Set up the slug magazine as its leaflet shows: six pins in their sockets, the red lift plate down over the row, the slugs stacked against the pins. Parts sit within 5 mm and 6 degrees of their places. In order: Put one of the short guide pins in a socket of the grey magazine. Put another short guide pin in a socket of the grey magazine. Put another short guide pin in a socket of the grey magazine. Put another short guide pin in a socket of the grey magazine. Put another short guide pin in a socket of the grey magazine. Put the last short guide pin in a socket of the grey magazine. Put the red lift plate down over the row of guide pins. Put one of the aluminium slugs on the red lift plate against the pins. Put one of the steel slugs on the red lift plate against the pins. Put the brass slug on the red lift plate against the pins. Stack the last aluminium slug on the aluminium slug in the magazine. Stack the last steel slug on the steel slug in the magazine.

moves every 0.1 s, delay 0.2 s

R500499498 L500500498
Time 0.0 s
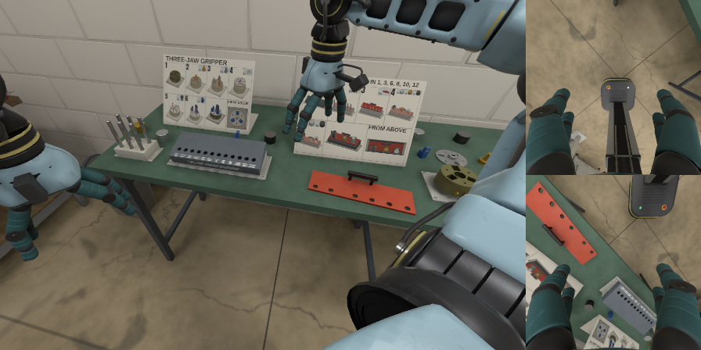C543 R530564362500600500419500442112t519434631i519566631m481566631r481434631e588517311 L431573302500600500581500559112t519566631i519434631m481434631r481566631e396545239 E464544

hold
R503498500501500501500
R508497503
R514495506502499502500e507503495
R520493508503498504500e510504493
R526492510504498505500e514507490
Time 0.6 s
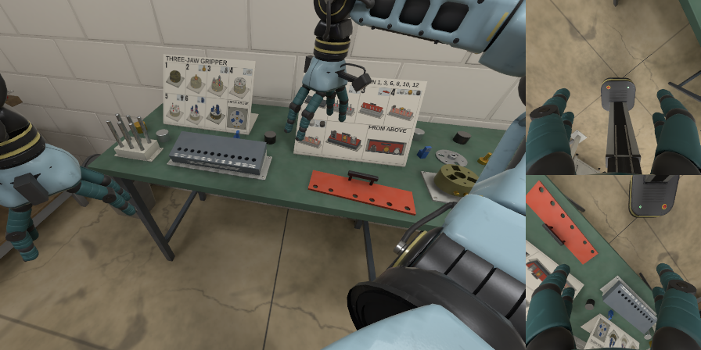C543 R532564362499600501419500442112t519434631i519566631m481566631r481434631e589518311 L431573302500600500581500559112t519566631i519434631m481434631r481566631e396545239 E464544

R531492512504497506500e517511490
R536494513505496506500e518514490
R538496514505494507500e519518490
R539500514505492508500e519522491
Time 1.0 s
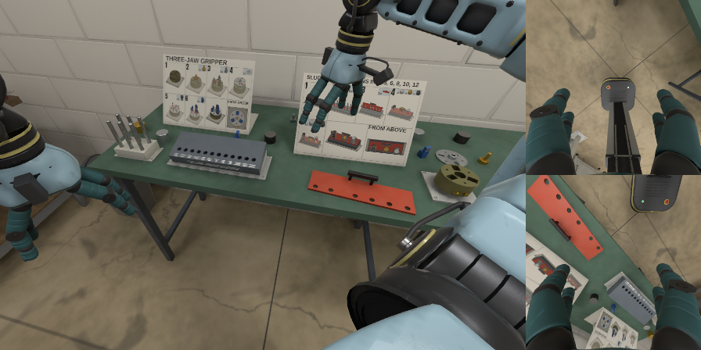C543 R541561367492600505421497439112t519434631i519566631m481566631r481434631e593521308 L431573302500600500581500559112t519566631i519434631m481434631r481566631e396545239 E464544

R538503514506490508500e518526492
R535508513506488508500e516530495
R529513513506486508500e512532500
R521519512505483508500e508535505
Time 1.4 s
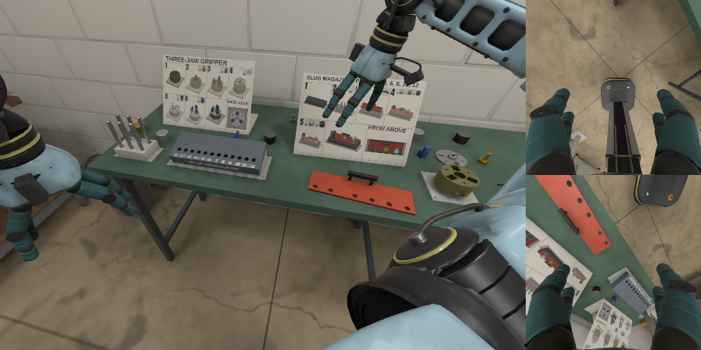C543 R554561372481598509428493431112t519434631i519566631m481566631r481434631e600529304 L431573302500600500581500559112t519566631i519434631m481434631r481566631e396545239 E464544

R511524511504480507500e503537511
R500526509502477506500e497535517
R489526508502474505500e492532522
R479523507502472503500e487525525
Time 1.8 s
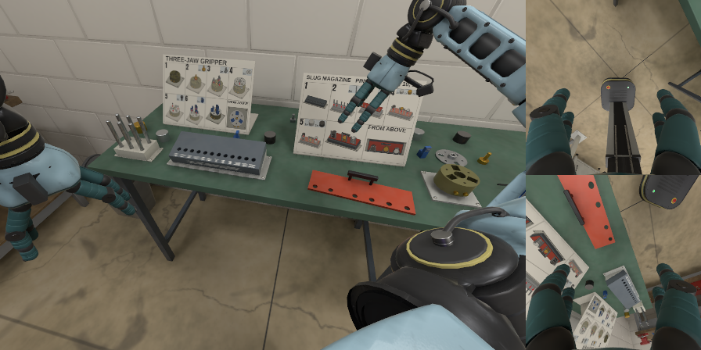C543 R560568377469595509444490418112t519434631i519566631m481566631r481434631e604540304 L430573302500600500581500559112t519566631i519434631m481434631r481566631e396545239 E464544

R472517507503470501500
R468510506504469499500e476513528
R467502506505469497500
R469495506507470495500
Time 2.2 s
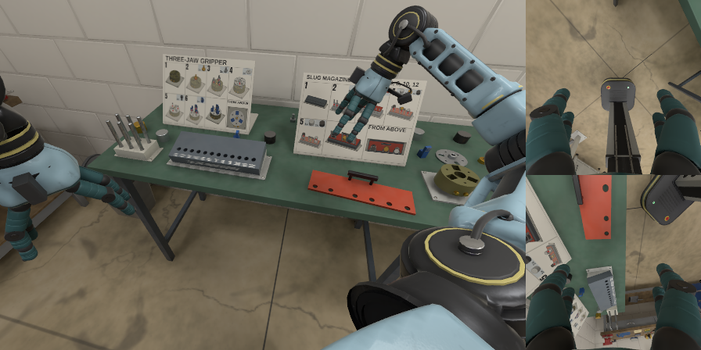C543 R552576380464593498480491402112t519434631i519566631m481566631r481434631e598550314 L430573302500600500581500559112t519566631i519434631m481434631r481566631e396545239 E464544

R473487506508471493500
R478481506509473492500
R484476506509476491500
R490472505510479490500
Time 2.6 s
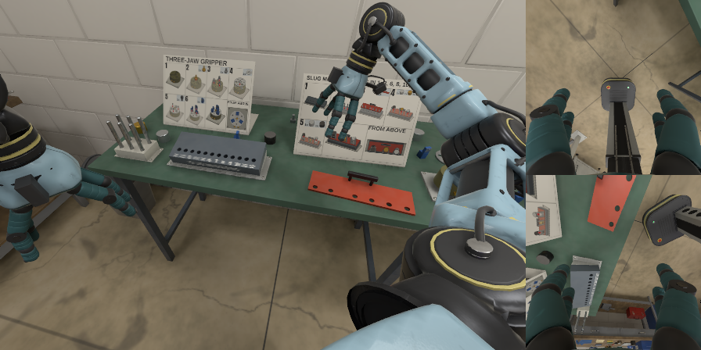C543 R544574382471595495511498401112t519434631i519566631m481566631r481434631e591553321 L430573301500600500581500559112t519566631i519434631m481434631r481566631e396545238 E464544

R495470504510482489500e483476509
R500470503509484489500e500438491 L500499498
R504470503508487490500e502438487
R510470502507491491500e502446486
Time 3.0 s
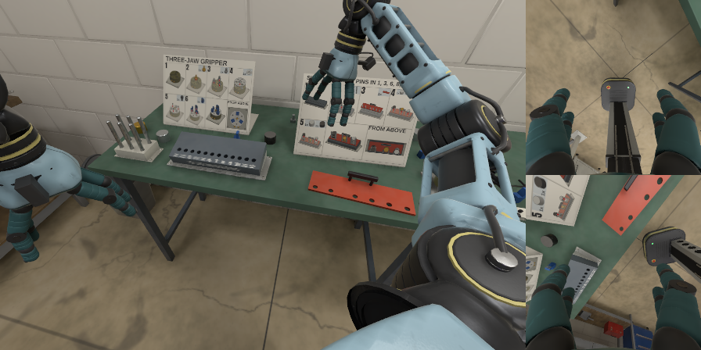C543 R540566385483599499536505407112t519434631i519566631m481566631r481434631e583551327 L431573301500600500581500559112t519566631i519434631m481434631r481566631e396545238 E464544

R517470502507493492500e501458488
R516475501506496494500e500474492
R509485499503497495500e498488496
Re497493499
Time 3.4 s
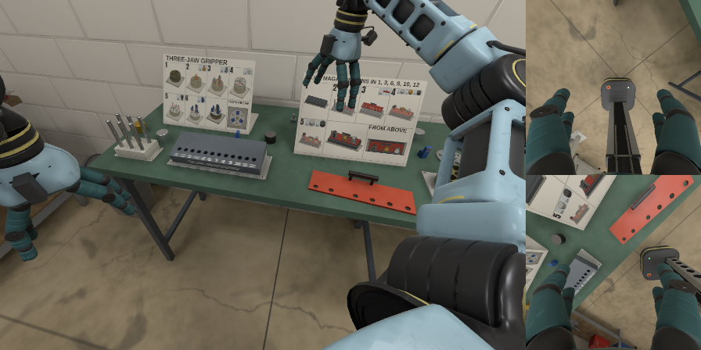C543 R542556386492600505548508412112t519434631i519566631m481566631r481434631e583534324 L431572301500600500581500559112t519566631i519434631m481434631r481566631e396545239 E464544

R500496499501499498500
hold
hold
hold
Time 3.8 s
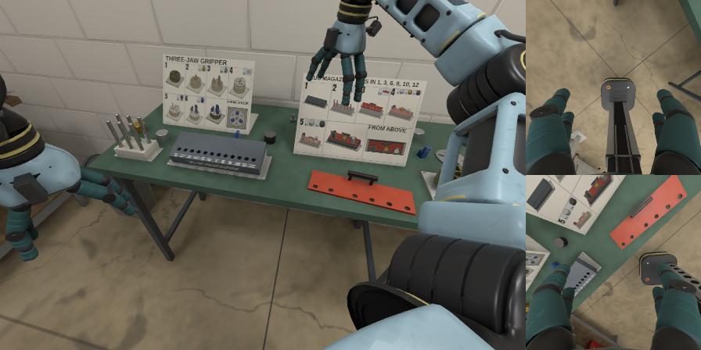C543 R544554387496600507550508414112t519434631i519566631m481566631r481434631e582531323 L431573302500600500581500559112t519566631i519434631m481434631r481566631e396545239 E464544

hold
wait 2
R500499497
R500499496
hold
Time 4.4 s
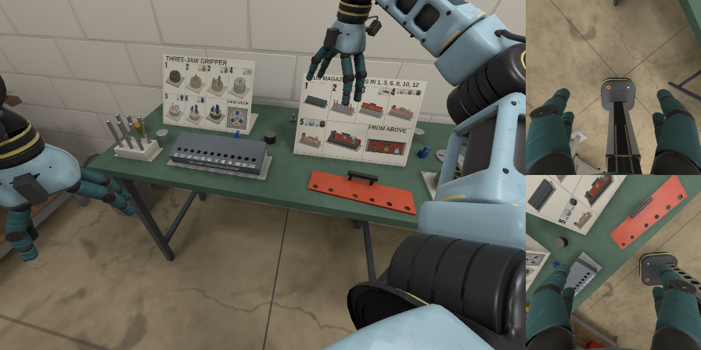C543 R544554387496600508550509414112t519434631i519566631m481566631r481434631e582531323 L431573302500600500581500559112t519566631i519434631m481434631r481566631e396545239 E464544

hold
hold
R499499498
B503502495
B510507486
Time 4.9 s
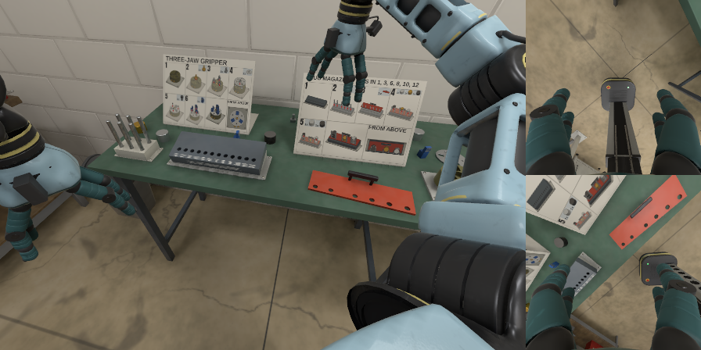C543 R544554386496600508550509414112t519434631i519566631m481566631r481434631e583531323 L431573302500600500581500559112t519566631i519434631m481434631r481566631e396545239 E464544

B518513474
B525518463
B532523454
B539527445
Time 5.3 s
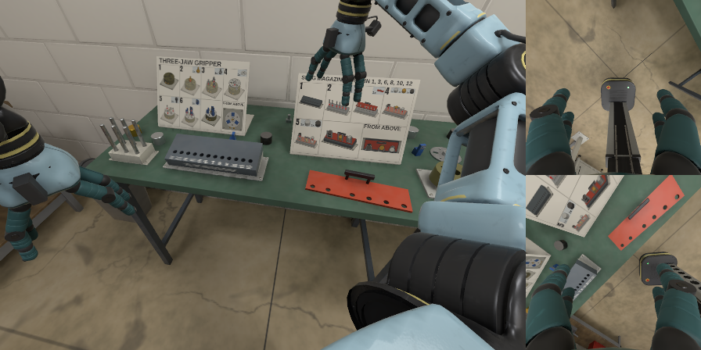C543 R543554386496600508550509414112t519434631i519566631m481566631r481434631e581531324 L430572302500600500581500559112t519566631i519434631m481434631r481566631e394545239 E464544

B545530437
B549532430
B553534425
B555536422
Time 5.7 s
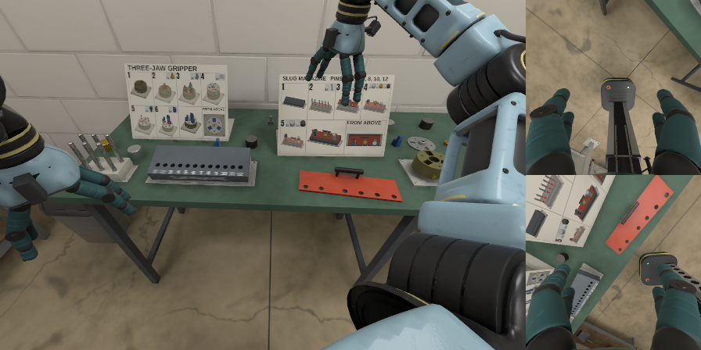C543 R543553387496600508550509414112t519434631i519566631m481566631r481434631e582531324 L430573302500600500581500559112t519566631i519434631m481434631r481566631e396545239 E464544

B556536420
B556536420
B556536422
B553535426
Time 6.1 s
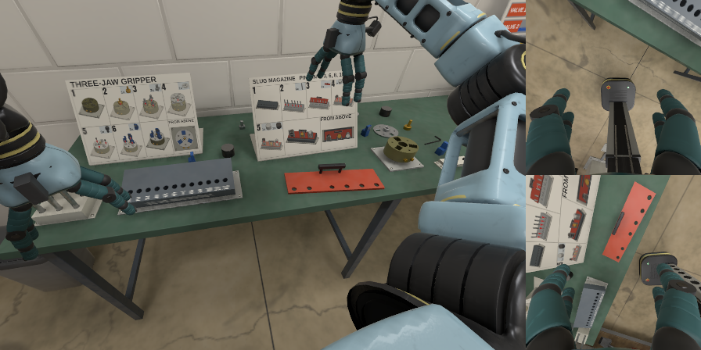C543 R544554386496600508550509414112t519434631i519566631m481566631r481434631e583531323 L431573302500600500581500559112t519566631i519434631m481434631r481566631e396545239 E464544

B549532430
B545529437
B539526444
B532523453
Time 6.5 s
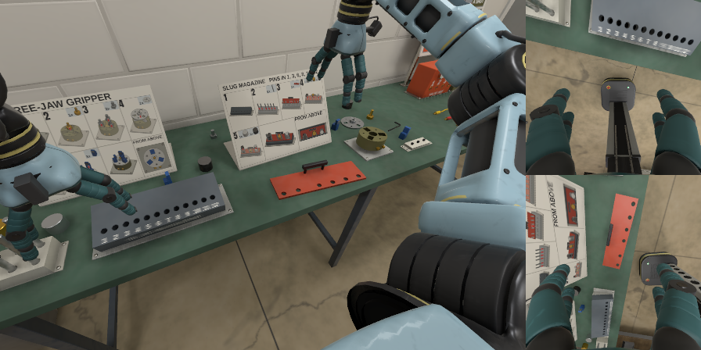C543 R544554386496600507550508414112t519434631i519566631m481566631r481434631e584531323 L431573302500600500581500559112t519566631i519434631m481434631r481566631e397545239 E464544

B525518463
B518513474
B511508485
hold
